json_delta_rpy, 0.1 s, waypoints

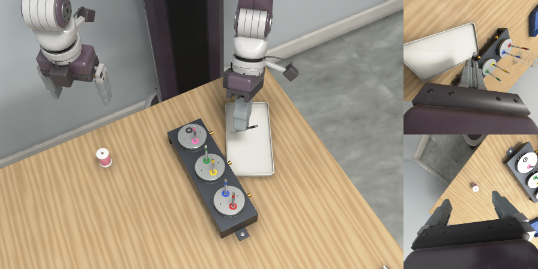R 360 -321 213, 0 0 -100, 44 90 0, 94. L 450 -13 98, 44 -23 -87, 65 -59 48, 3. Camera 1004 -222 983, -53 11 -84, 27 96 -4

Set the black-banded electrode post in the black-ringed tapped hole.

{"right": {"position": {"x": -1.0, "y": 0.4, "z": 0.5}, "rotation": {"roll": 0.0, "pitch": -0.1, "yaw": 0.0}}, "left": {"position": {"x": -19.1, "y": -13.6, "z": 12.5}, "rotation": {"roll": 4.8, "pitch": -13.9, "yaw": -16.4}, "grip": 0.00}}
